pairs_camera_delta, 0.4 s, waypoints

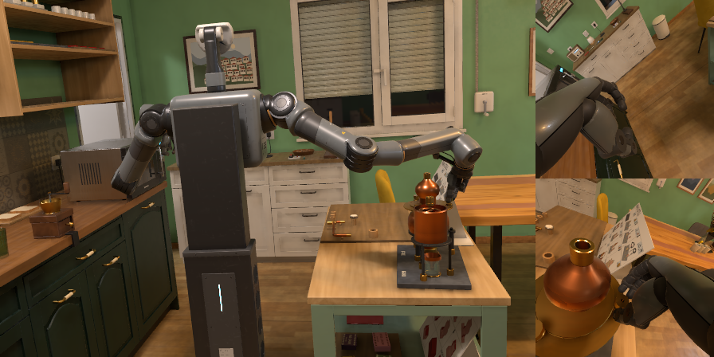R 631 64 1732, -16 93 32, 47 -22 86, 27, tips 16 24 124, 25 68 125, 6 67 124, -13 41 61. L -431 -103 2198, 8 98 19, -22 21 -95, 17, tips 17 -23 108, 26 -69 109, 6 -44 75, -13 -40 67. Base. Camera 1464, -8 -98 -20

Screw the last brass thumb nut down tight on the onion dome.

R: position x=-1 y=+1 z=+0 rotation rx=-4.3 ry=-36.7 rz=-15.4 grip=-1 thumb thumb_x=+1 thumb_y=+0 thumb_z=+0 index index_x=+0 index_y=+1 index_z=+0 middle middle_x=+0 middle_y=+1 middle_z=+1 ring ring_x=+0 ring_y=-1 ring_z=+5 | L: position x=+0 y=+0 z=+0 rotation rx=+0.0 ry=+0.1 rz=+0.1 thumb thumb_x=+0 thumb_y=+1 thumb_z=+0 index index_x=+0 index_y=+0 index_z=+0 middle middle_x=+0 middle_y=+0 middle_z=+0 ring ring_x=+0 ring_y=+0 ring_z=-1 | base forward=+0 left=+0 turn_left=+0.0
